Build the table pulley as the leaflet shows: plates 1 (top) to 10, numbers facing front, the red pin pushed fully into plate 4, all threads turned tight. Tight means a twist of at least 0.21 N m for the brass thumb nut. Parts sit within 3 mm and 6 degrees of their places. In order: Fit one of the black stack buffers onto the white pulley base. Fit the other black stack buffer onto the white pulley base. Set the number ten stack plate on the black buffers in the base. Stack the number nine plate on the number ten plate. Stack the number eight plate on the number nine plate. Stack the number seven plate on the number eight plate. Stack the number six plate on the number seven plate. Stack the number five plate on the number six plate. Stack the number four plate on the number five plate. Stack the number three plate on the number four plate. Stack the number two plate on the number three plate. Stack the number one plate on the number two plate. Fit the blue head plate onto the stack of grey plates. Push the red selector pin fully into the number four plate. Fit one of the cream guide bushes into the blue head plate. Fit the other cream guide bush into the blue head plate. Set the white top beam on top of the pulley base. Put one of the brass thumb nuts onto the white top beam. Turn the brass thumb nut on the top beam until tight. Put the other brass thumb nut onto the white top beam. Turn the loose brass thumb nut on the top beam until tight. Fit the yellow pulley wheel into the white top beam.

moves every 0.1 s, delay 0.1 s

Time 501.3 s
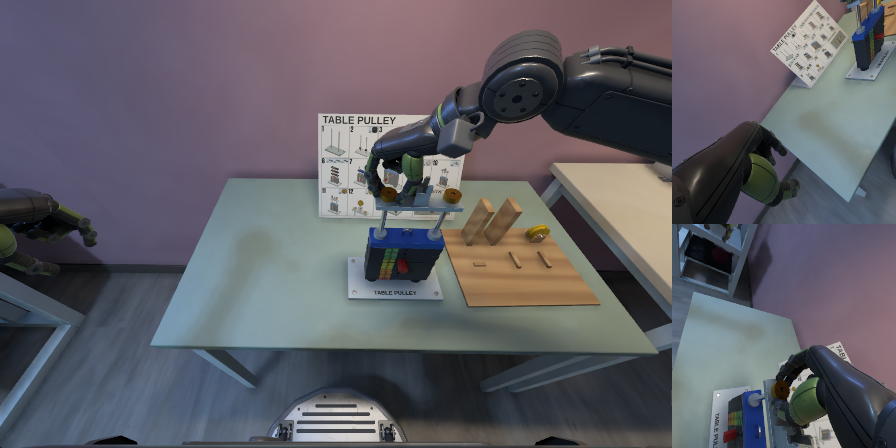C548 R524573332501600500432501573021t514529624i523565625m506564624r491540565l479539559e612531289 L402576305500600500458500409024t515480625i515426625m506457574r490460566l479461560e374532211 E500549

R499499500500548500500t505526491r500500497l501501497e479473510
R499499501500551500500t505526490i498486495m499487495r500500497l501501497
R499499501501553500500t505525491i498487496m500488496
R499499501501554500500t505524492i498489497m500490497r500500497l500500498e454473519
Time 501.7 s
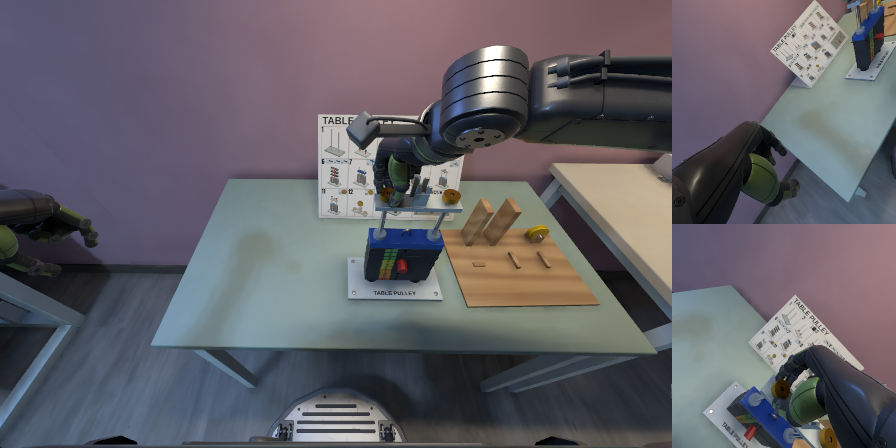C548 R524573332500600499499501600019t513529624i523564625m506563624r491540561l479540555e601521295 L402577305500600500458500409024t515480625i515426625m506457574r490460566l479461560e374532211 E500549

R499499501500553499500t505520494i499491497m500492497l500500498
R499499501500546499500t502509498i499496499m499496499r500500499l500500499e455481514
R499499501500534499500t501500500i500501500m499500500r500500502l500500501e465480505
R500499501500511500500t501497500i500503500m500502500r500500502
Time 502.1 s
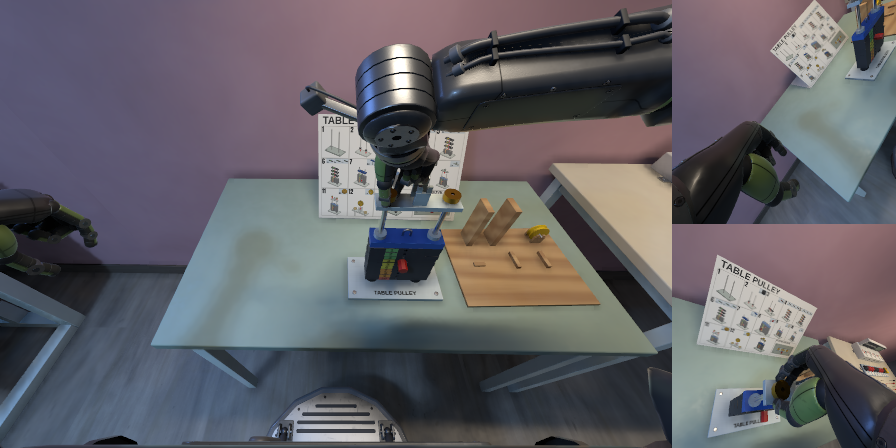C548 R524573332501600500560500580021t511528624i523564625m506564625r491540560l479540554e584512300 L402576305500600500458500409024t515480625i515426625m506457574r490460566l479461560e374532211 E500549

R500500500500487500500t502496500i500505500m500504499e509497494
R501500500500467500500
R502499500500454500500i500501500
R502499499500448500500
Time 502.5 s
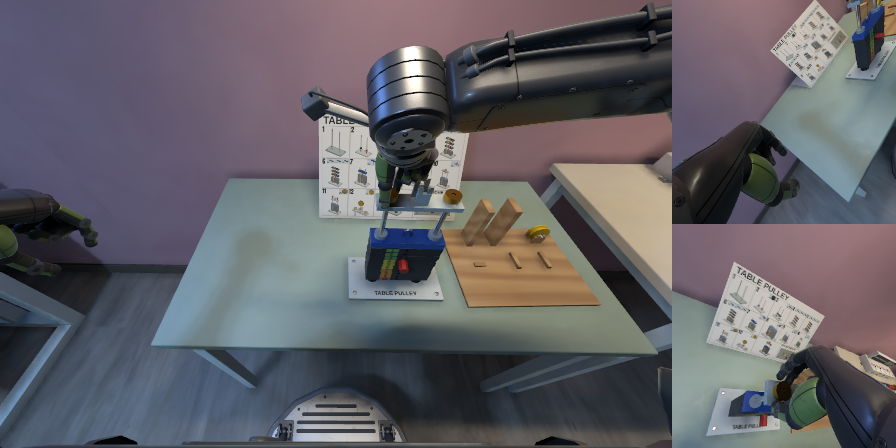C548 R524573333501600500533500594029t513525624i523569625m506568624r491540561l479540555e589512297 L402576305500600500458500409024t515480625i515426625m506457574r490460566l479461560e375532211 E500549

R502499499500446500500t501499500i500501500m500501501r500500502l500500502
R501500499500448500500m501502501l500499502
R501500500500452500500t501499500l500499503
R501499501500454500500t501499500r499500502
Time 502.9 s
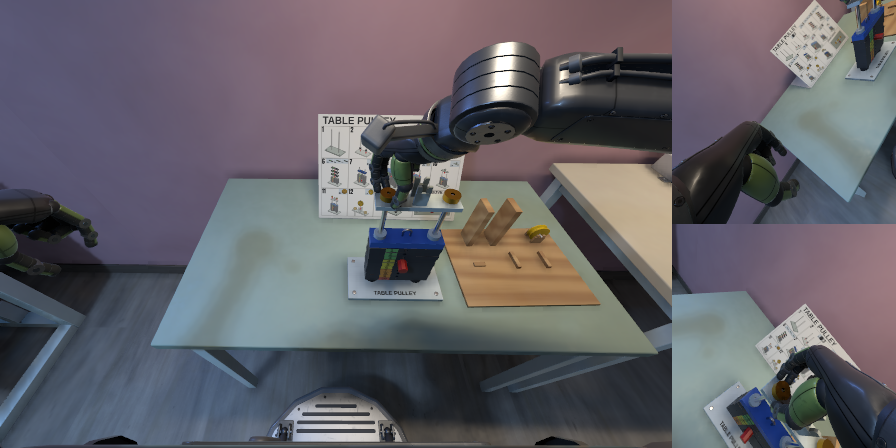C548 R524573332501600499450501587031t514524624i523569625m506569625r491540563l479539557e610527289 L402576305500600500458500409024t515480625i515426625m506457574r490460566l479461560e374532211 E500549

R501499501500455501500m500501500l500500502
R501499500500457501500t501505500i500497500m500496500r499501503l500500502
R502500500500463500500t501504500
R502500500500474500500t500504500i500497500m500496500
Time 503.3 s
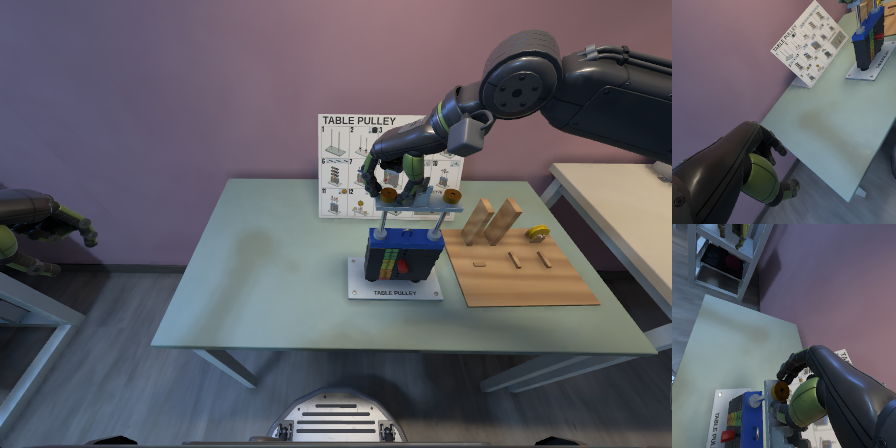C548 R524573332501600499409501541026t515526624i523568625m506567625r490540566l478539559e613535290 L402576305500600500458500409024t515480625i515426625m506457574r490460566l479461560e374532211 E500549

R501499500501496500500t500501500i500497500m500496500
R500499500501518500500t500499500i500497500
R500499499500534500500i500496500
R501500499500542500500t501511497i500497499m500496498r500500499l501501499
